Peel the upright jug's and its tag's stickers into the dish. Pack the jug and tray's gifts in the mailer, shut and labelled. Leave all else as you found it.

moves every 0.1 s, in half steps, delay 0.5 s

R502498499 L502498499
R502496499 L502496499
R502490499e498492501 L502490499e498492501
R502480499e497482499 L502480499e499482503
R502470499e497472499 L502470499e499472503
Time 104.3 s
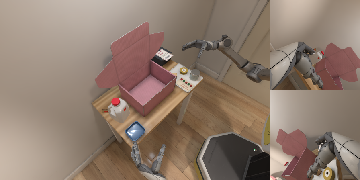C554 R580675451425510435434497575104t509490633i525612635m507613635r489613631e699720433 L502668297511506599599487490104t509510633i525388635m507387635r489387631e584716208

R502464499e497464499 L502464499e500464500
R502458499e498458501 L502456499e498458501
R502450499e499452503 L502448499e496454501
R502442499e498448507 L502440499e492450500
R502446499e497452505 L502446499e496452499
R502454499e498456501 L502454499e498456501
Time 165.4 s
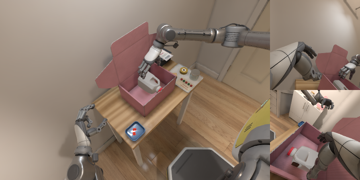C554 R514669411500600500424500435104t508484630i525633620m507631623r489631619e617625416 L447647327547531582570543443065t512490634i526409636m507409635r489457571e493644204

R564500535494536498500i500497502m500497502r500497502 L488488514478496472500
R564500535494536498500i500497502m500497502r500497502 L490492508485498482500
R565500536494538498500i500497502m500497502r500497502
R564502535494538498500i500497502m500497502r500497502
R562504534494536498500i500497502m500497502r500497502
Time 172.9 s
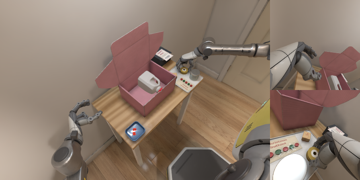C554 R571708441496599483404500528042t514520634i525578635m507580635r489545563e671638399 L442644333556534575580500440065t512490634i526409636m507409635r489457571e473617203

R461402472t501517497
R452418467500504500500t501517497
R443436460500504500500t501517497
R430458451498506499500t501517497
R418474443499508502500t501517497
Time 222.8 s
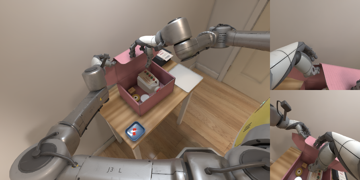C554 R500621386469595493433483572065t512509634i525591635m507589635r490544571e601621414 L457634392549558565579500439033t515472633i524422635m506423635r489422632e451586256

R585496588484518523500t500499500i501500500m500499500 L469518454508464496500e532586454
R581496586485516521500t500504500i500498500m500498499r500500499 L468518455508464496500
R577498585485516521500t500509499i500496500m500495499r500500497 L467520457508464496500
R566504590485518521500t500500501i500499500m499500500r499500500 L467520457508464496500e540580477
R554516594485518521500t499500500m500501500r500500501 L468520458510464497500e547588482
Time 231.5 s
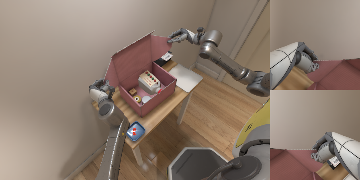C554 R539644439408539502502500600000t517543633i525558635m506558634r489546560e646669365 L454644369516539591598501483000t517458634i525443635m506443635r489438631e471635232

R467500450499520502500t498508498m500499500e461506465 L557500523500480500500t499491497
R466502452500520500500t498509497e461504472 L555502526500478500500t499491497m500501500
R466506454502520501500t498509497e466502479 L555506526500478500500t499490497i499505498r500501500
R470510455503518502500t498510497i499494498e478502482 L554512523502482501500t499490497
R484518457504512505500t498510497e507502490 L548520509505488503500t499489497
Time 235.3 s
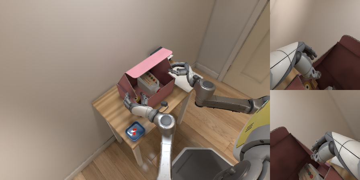C554 R538666406410523538537491593002t517541634i526560635m507558635r489546560e654674340 L486666363481523595598510518062t512489634i525411635m506411636r489411631e513668236

Rt500509497 L503498495
Rt500509497 L517496480e527506482
Rt500509497 L526494462e550510464
Rt500509498i498490497 L528490453500502500500e541506455
Rt500509497i497490496 L520484453499506502500e512494452
Rt500509497 L500472454492516501500e469474444
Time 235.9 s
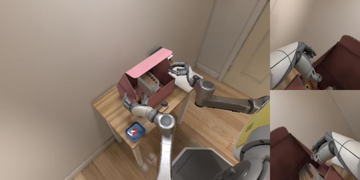C554 R538666406410523538537491593002t517540634i526560635m507558635r489546560e654674340 L486666363481523595598510518075t511495634i525404635m506404636r489403631e513668235

Rt500510497 L482460456484526501500e428452435
Rt500510497 L471452461482532502500e401432436
Rt500510498 L470448467482534502500e388418444
Rt500509498 L469442478480534501500e379404460
Rt500509497 L470440491480534501500e377392477
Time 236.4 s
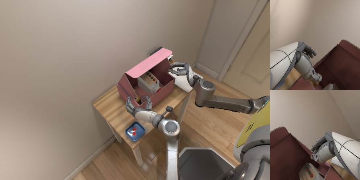C554 R538666406410523538537491593003t517540634i526560636m507558635r489546560e654674340 L492664354483525595598510515075t511495634i525404635m506404636r489403631e518668224

Rt500507498i499491497 L469434510481534503500e375380498
Rt500507498 L471434524481534503500e379374516
Rt500508498 L474434533480532501500e389368530
Rt500509497m499496497 L481436538480532501500
Rt500509497 L490438549479534502500
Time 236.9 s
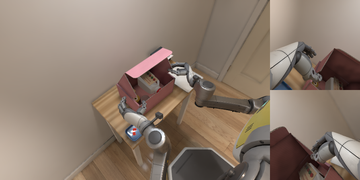C554 R538666406410523538537491593002t517541634i525560635m507559635r489546560e654674340 L485652345510540591598511484075t511495634i525404635m506404636r489403631e490646211

Rt500509497i498490496m499496498 L501444562479534502500
Rt500509497m500497499 L517450577479532502500
Rt500509497 L530458589479532502500
Rt500509497m500498499 L538464595479534502500
Rt500510497 L541468595482532502500e471412626
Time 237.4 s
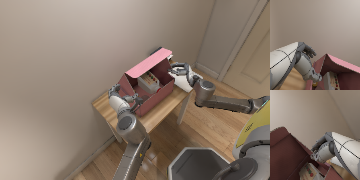C554 R538666406410523538537491593002t517541634i526560636m507558635r489546560e654674340 L479636352535555576589507454075t511495634i525404635m506404636r489403631e463613219

Rt500510497 L542478583484526501500e484434613
Rt500510497 L542490569489516502500e495466594
Rt500510497m500499500 L543504554493508503500
Rt500510497 L541512543
Rt500510497 L538516536500500500500
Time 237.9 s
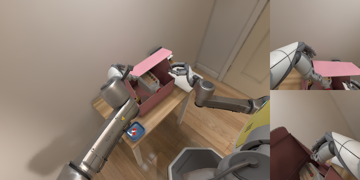C554 R538666406410524538537491593002t517540634i526559635m507557634r489546560e654674340 L485626373554567551571497430075t511495634i525404635m506404636r489403631e451590246

Rt500510497 L537518531
Rt500510497 L532528517502500501500
Rt500510497 L525538503503500502500
Rt500510497 L516548494
Rt500510497 L506552495
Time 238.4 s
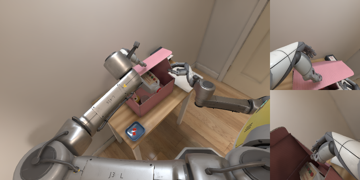C554 R538666406410523538537491593002t517540634i526559635m507557634r489546560e654674340 L496626388558571540563493423075t511495634i525404635m506404636r489403631e451589265

Rt500510497 L498554503e509532504
Rt500510497 L491552509497500498500t500500499e509524509
Rt499508497i498492497m500501500 L491544513495500497500e507514515
Rt499507498i498494498m500501501 L492536511495498497500
Rt499507498 L494522505497498498500
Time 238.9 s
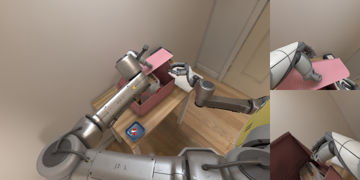C554 R538666406410524538537491593002t517540634i526559635m507557634r489546560e655674340 L501635391557571541563494423075t511494634i525404635m506404636r489403631e454600268

Rt500507498i499494498m500498499 L499512502r499503501
Rt499507498r500500501
Rt499507498 Lt500498501r498504501
Rt500505499i499496499 Lr498505501
Rt500502499i500499499m499500500r500500499
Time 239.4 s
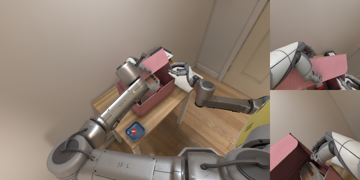C554 R538666406410524538537491593003t517539634i525559635m507558635r489546560e655674340 L499646393559570539563490423076t511496633i525404635m506404636r490400631e455603270

Rt500499500i500501500m500501500r500500499 Lt501496501r498506500
hold
Ri500501500m501502500 Lt500497500i500501500r498502500
Rt500499500i500501500m500502500 Lt500493500i500504500m500502499r499502500
Rt500497500i500503500m500504501 Lt500489500i499506500m500503499
Rt499493500i500509500m500509501r500499503 Lt501487500i499506500
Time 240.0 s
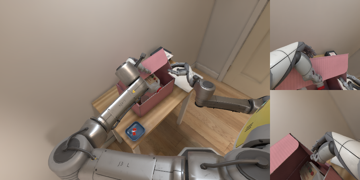C554 R538666406410523537536491593004t516538634i526560635m506557634r489546560e655674340 L499646394559571539563490423077t511497634i525404635m506404636r489401631e455603270

Rt499491500i500511500m500512501r500499506 Lt500490500i500502500r499502501
Rt499494500m500510500r500499507 Lt500492500i500502500m500503500
Rt500498500i500504500r501499506 Lt500495500i501500500
Rm500502500r501499505 Lt500497500i500499500m500502500r499501500
Rr500499504 Lt500497500
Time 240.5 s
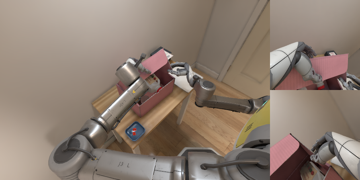C554 R538666406410523537536491593012t516535634i525564635m507562635r489546560e655674340 L499646393559571539563490423072t511495634i524409635m506405635r490400631e455603270

Rr500499503 Lt500498500i500498500
R505498496 Lm500501500
R517498483
R532496469 Li500499500
R544496465503500500500
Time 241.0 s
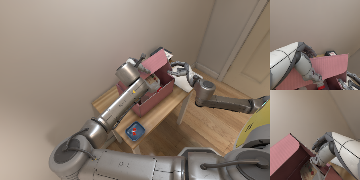C554 R538666406410524537536491593026t515529634i526572635m507572635r489544570e655674340 L499646393559571539563490423071t511494634i525409635m507406635r489400631e455603270

R552496475505500496500e552486488 L502502497500500500500
R566498497514496488500 L509514487508498506500t500497500
R578498518522494479500 L518528478517498514500
R585498532527494475500 L523538470523498519500r500501500
R584500537527494475500e588454542 L522538472525498520500m500500501
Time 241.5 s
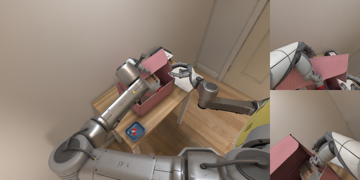C554 R543665401410524537536491593026t515529634i526572635m507572635r489543571e660673335 L499646393559570539563490423073t511495634i525408635m507406635r489399631e455603270

R572508543527494475500e575452550 L521540473525498520500
R554514545527496475500e555458551 L520540475523498519500
R531520546528496473500 L519542477525500517500
R512524545528494473500 L518544478526500518500
R497530547528494473500 L515546479525500520500
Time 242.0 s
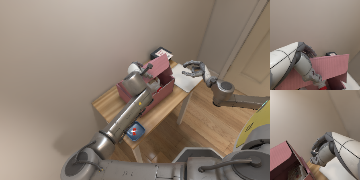C554 R563666405414532539529468590026t515529634i526572635m507572635r489543571e682664341 L503652389550571550564509424073t511496633i525407635m507406635r490399631e461620262

R488534548527494472500 L514546480525500520500e584590454
R482538551527496472500 L513540482522500518500
R477538550527496472500 L513532482518500513500
R476538549526494474500 L514524483515500510500
R477538550526494474500 L514520483511500508500
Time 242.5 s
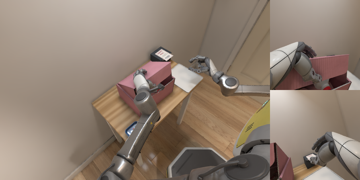C554 R570672417420541544514442580026t515529634i526572635m507572635r489543571e689656354 L507662384538566565560535429074t511496633i525407635m507405636r489399631e476644250

R477540550527494472500 L510510485498500496500r500502501
R480538547526494474500 L507502490483500486500
R487522530516496484500 L502498494485500487500r499502501
Li500501500m500503499r499501500
Lt500502500i500496500m500499499r499506500
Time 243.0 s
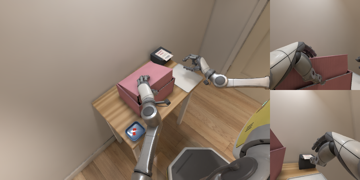C554 R565682431429548551494423564026t515529634i526572635m507572635r489543571e682656368 L510670380530560574555552435074t511496633i525407635m507404636r489397631e494659242

Lm499498499r499508500
Lm499497500r499509500
Lm500499500r499509500
R498500499 Lr499509501
R497500498 Lr499508501
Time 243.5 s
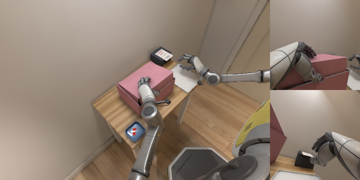C554 R562688438433550555483417554026t515529634i526572635m507572635r489543571e678655374 L511670379534564569558543431070t511493634i525407635m507406635r489397631e487654242

hold
Lr499508500
hold
hold
R492514519512498489500 L509496487505498503500t500503500i500497500m500497500r500503500e511508491
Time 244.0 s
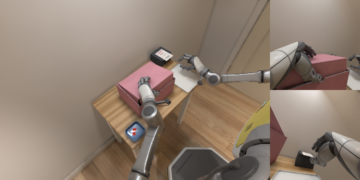C554 R562688438433550555483418554026t515529634i526572635m507572635r489543571e678655374 L511670379534564569558543431075t511495634i525404635m507403635r489402631e487654243

R482530539522496479500 L516492477509498509500r500501500e528520478
R477538550528496473500 L519498477510498507500r500498501e536524474
R481538545526496474500 L515506481i500499500r500496500e534520480
R488522528516496484500 L511518488r500495500
L506528492
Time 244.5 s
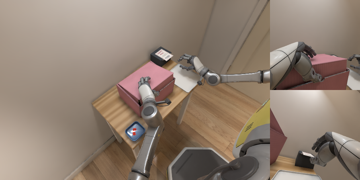C554 R562689439434550556481417552026t515529634i526572635m507572635r489543571e676655375 L512670379533563570558545432076t511495634i525403635m507403635r488406631e488654242

R501498498501500498500 L503534495500500500500r500499500
L501532496
L500534497500500500500
L498532499
L501520498r499501500
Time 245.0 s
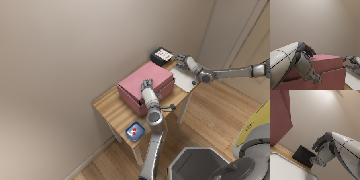C554 R558697449440549563466413536026t515529634i526572635m507572635r489543571e668653384 L515673375531561573557549434081t511497634i525401635m507401635r489399631e496660237

L501508498
L501500498500500500500
Lr499502501
hold
hold
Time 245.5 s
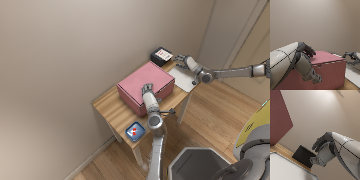C554 R558697449440550563466413536026t515529634i526572635m507572635r489543571e668654384 L515680375530561573557550434081t511497634i525401635m507401635r489399631e505664235

Lr499502500
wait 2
R488498511 L491460491t501495500i500504500m500504500r500503500
R474498526 L485424487500502500500t501494500i500505500m500505500r500505500e410446500
R466496535 L479426492493510507500t501494500i500505500m500505500r500505500
R465498532498500499500 L474456502485518514500t501494500i500505500m500505500r500505500
R471498528 L470474508482522519500t501495500i500505500m500505500r500505500
R477498523 L469482510482522519500t501495500i500505500m500505500r500505500
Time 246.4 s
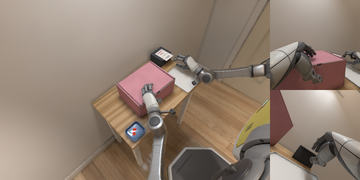C554 R558697449440550563466413536026t515529634i526572635m507572635r489543571e667654384 L515680375530561573557550434081t511497634i525401635m507401635r488399631e502663235

R485498519 L479488505489514512500t501495500i500505500m500505500r500505500
R487496515 Li500505500m500505500r500505500
R488496511 Lt501496500i500505500m500505500r500505500
R489496509 Lt501496500i500505500m500505500r500505500
R493498507 Li500505500m500504500r500505500
